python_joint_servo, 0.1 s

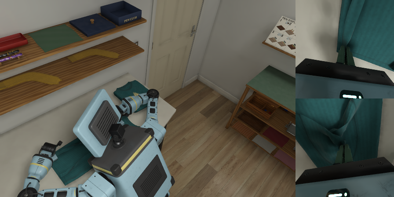R joints 127 64 -94 139 -86 89 -5, 355 -249 49, 0 1 -100, -98 18 0, 3. L joints 120 49 -91 109 74 -76 -38, 560 215 34, 33 -7 -94, -92 18 -34, 4. Torso joints 360. Base. Camera -365 554 1456, 37 -62 -70, -81 -57 8
right.servo_j([2.220, 1.118, -1.642, 2.417, -1.507, 1.548, -0.089])
right.gripper.move(0.003)
left.servo_j([2.092, 0.849, -1.593, 1.907, 1.293, -1.323, -0.672])
left.gripper.move(0.004)
torso.move(0.360)
base.move(0.000, 0.000, 0.000)

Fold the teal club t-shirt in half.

right.servo_j([2.220, 1.120, -1.642, 2.421, -1.506, 1.549, -0.087])
right.gripper.move(0.006)
left.servo_j([2.091, 0.857, -1.594, 1.925, 1.280, -1.319, -0.660])
left.gripper.move(0.000)
